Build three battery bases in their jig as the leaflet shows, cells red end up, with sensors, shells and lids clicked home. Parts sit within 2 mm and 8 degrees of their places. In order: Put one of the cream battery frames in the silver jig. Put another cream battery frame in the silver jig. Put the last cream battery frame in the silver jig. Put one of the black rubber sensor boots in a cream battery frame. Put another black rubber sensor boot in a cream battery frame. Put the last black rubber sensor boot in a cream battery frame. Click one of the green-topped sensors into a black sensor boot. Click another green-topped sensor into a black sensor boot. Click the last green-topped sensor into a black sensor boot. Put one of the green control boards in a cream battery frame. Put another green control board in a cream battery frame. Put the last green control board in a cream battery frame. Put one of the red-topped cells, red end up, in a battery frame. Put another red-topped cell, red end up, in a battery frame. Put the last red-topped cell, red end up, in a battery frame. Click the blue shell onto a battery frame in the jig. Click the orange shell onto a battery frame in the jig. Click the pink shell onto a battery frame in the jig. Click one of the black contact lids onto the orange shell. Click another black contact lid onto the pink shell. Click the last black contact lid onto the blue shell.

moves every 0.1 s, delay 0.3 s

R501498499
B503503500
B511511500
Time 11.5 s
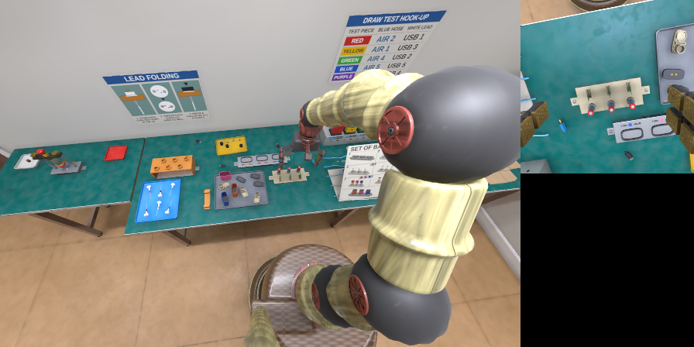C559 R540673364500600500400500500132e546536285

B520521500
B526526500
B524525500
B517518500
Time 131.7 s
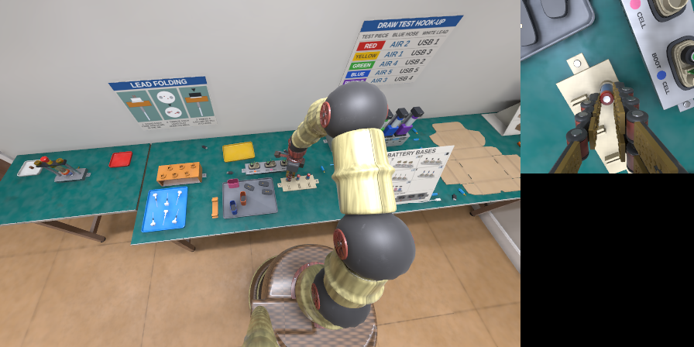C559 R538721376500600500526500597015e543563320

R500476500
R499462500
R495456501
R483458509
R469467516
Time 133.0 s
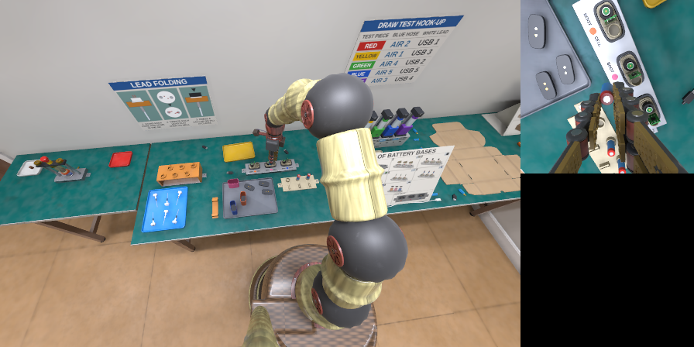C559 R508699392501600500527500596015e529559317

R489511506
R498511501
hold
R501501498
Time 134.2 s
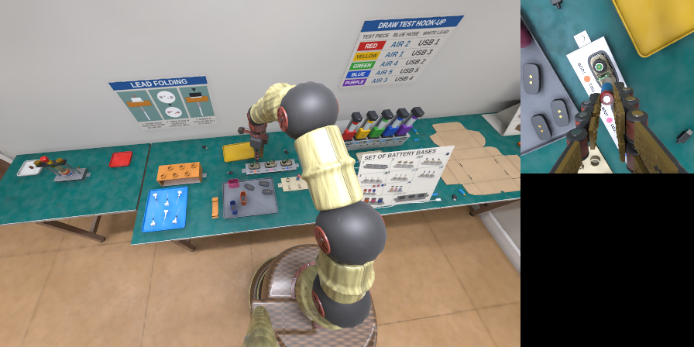C559 R498705397500600500527500596015e524566323

R501510498
R501507498
R501505499
R501505499
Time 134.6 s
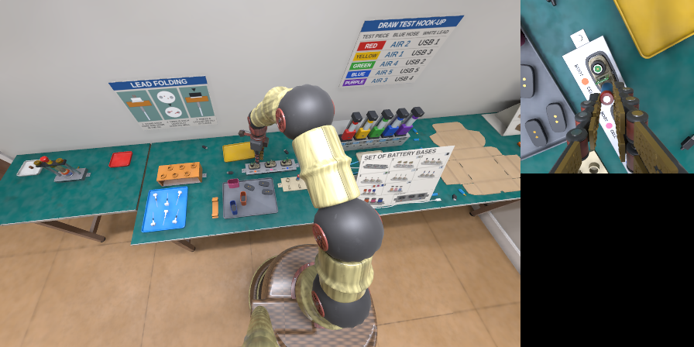C559 R498711397500600500527500596015e523569325

R501505499
R501505499
hold
hold
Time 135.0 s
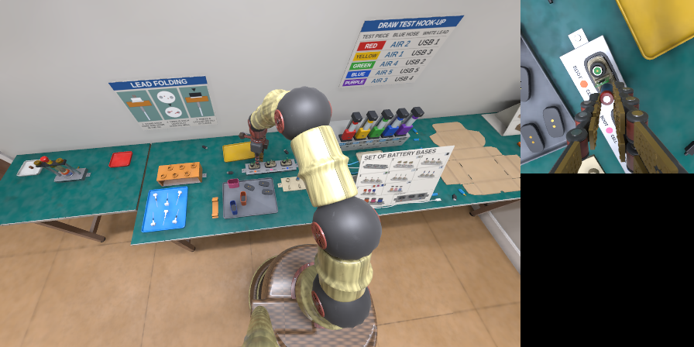C559 R498714397500600500527500596015e522571326

hold
hold
R501499499500500500510
R501499499500500500507
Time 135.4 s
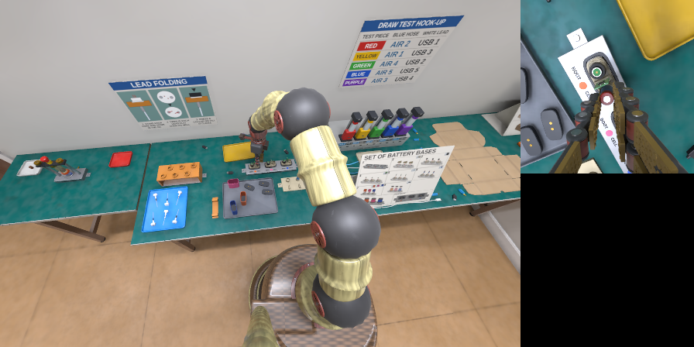C559 R498715397500600500527500596015e522571326

hold
hold
hold
hold
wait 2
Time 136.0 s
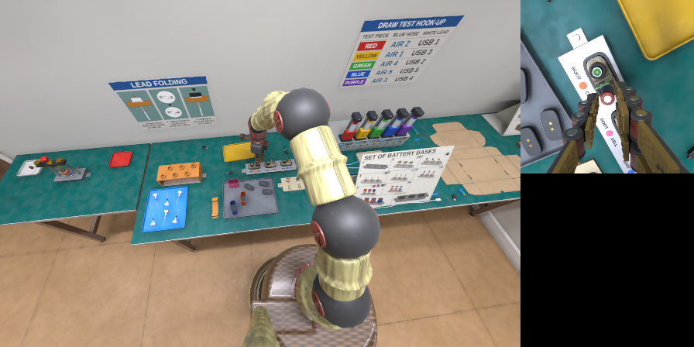C559 R498715397500600500527500596022e522571326

R501488499
R503478498500500500506
R516473494
R531477487
R545486483
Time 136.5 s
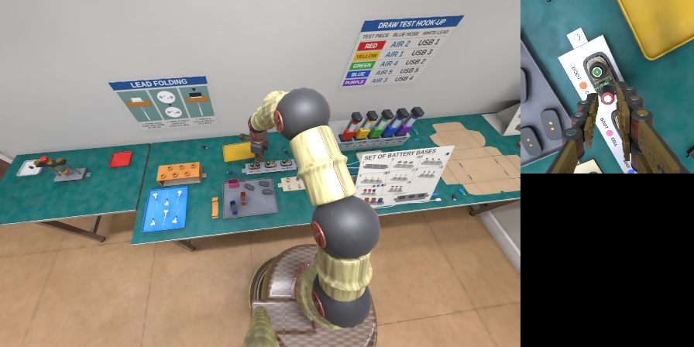C559 R498713396500600500527500596022e523569324

R551494482
R554499481
R553499481
R553498480
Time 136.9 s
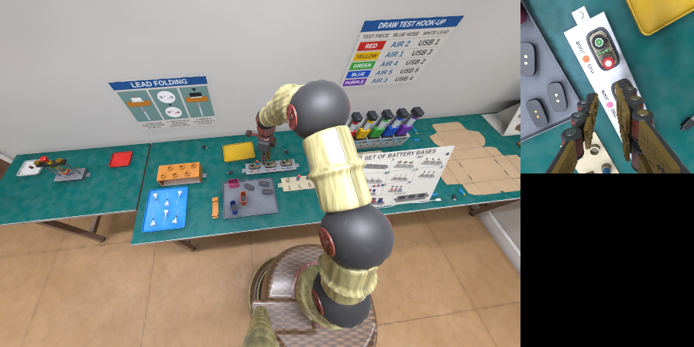C559 R514706391499600500527500596028e532561319

R553498481
R552498481
R548500483
R538504486
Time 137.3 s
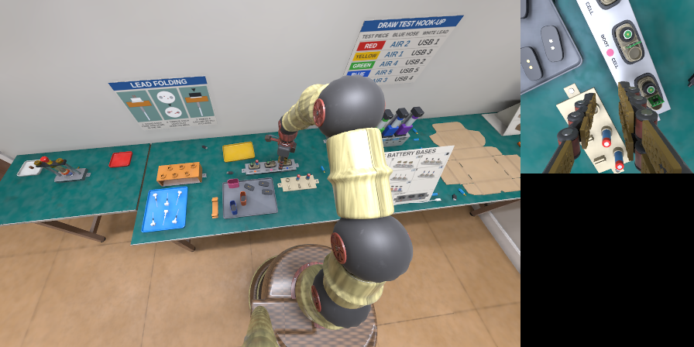C559 R532706384499600500527500596028e543557315

R527509489
R515512494
R506511498
R501506500
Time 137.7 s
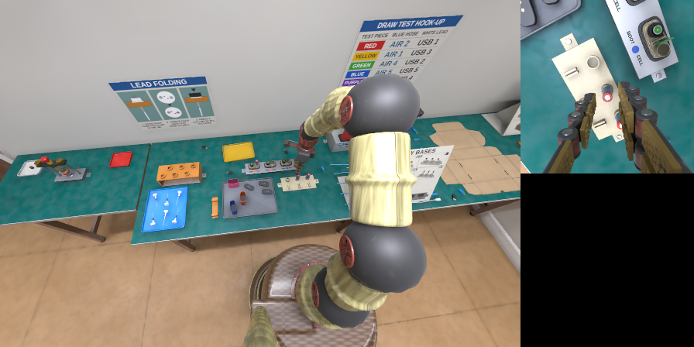C559 R549707379499600500527500596028e550556314

hold
R500499498
hold
hold
